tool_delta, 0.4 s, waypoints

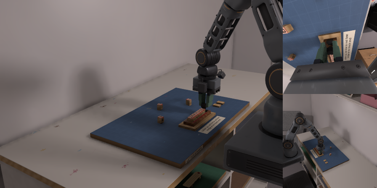R 246 474 1212, 0 100 0, 80 0 -59, 19. Base. Camera 546, -1 33 94, 100 3 0

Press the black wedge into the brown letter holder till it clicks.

R499500506500500500481 B500500500
